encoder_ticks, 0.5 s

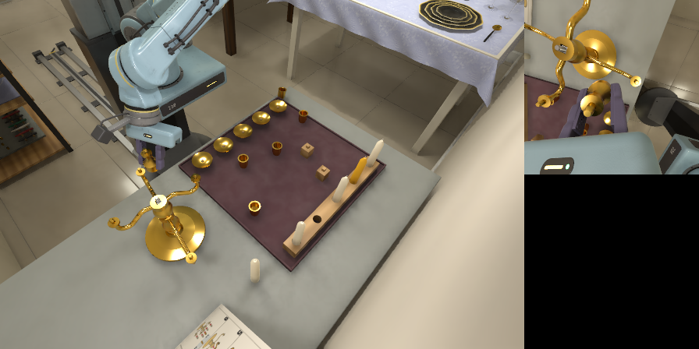R joints -23 55 -84 111 -97 -57 -8, 500 -287 195, 19 -39 -90, -89 -45 1, 30. Torso joints 480. Camera 941 -390 684, -39 42 -82, 72 70 2
1785,2672,1095,3311,943,1401,1959,30,480

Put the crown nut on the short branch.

1864,2693,1130,3148,916,1337,2061,0,481
